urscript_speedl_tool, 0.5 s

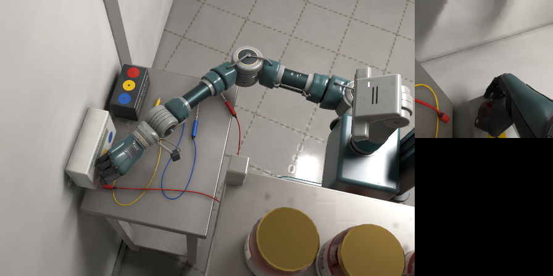R -252 1116 382, -76 59 -25, -19 -58 -79, 10, tips 17 30 106, 18 64 108, 6 44 75, -10 40 66, -21 39 60. Base. Camera 1211, 3 91 41, 100 -3 0

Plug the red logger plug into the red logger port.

speedl(in_tool([0.000, 0.000, 0.000, 0.00, 0.00, 0.00]), a=5)
rq_move(255)
set_thumb([0.000, 0.002, 0.000])
set_index([0.002, -0.012, 0.000])
set_middle([0.000, 0.000, 0.000])
set_ring([0.000, 0.000, 0.000])
set_little([0.000, 0.000, 0.000])
set_base([0.000, 0.000, 0.000])
